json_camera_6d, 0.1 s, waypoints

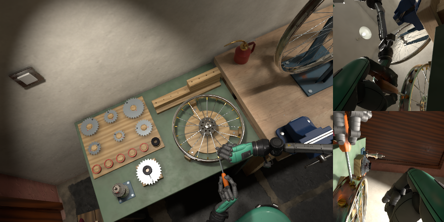R 218 157 1037, -71 -27 66, -67 56 -49, 0, tips 21 44 80, 18 48 124, 6 44 75, -10 40 66, -23 39 60. L 253 295 1073, -20 -95 22, -75 29 60, 12, tips 15 -31 124, 24 -58 125, 6 -57 125, -10 -43 56, -22 -42 51. Base. Camera 1181, -11 -39 -91
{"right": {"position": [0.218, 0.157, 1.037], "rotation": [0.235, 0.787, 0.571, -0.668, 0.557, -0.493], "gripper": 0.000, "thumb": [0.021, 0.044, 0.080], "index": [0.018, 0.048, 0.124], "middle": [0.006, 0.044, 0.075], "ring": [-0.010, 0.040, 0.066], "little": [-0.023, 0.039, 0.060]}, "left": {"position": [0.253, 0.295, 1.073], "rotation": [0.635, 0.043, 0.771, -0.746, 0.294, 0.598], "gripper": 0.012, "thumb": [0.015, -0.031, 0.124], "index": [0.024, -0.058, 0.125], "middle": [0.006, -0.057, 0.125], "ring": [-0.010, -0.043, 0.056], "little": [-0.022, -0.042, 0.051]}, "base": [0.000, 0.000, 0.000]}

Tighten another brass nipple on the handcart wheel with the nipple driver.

{"right": {"position": [0.218, 0.157, 1.038], "rotation": [0.235, 0.787, 0.570, -0.669, 0.557, -0.493], "gripper": 0.000, "thumb": [0.021, 0.044, 0.080], "index": [0.017, 0.048, 0.124], "middle": [0.006, 0.044, 0.075], "ring": [-0.010, 0.040, 0.067], "little": [-0.023, 0.039, 0.060]}, "left": {"position": [0.254, 0.294, 1.072], "rotation": [0.291, 0.176, 0.940, -0.931, 0.279, 0.236], "gripper": 0.000, "thumb": [0.018, -0.049, 0.118], "index": [0.021, -0.047, 0.120], "middle": [0.006, -0.052, 0.122], "ring": [-0.010, -0.043, 0.056], "little": [-0.022, -0.042, 0.050]}, "base": [0.000, 0.000, 0.000]}
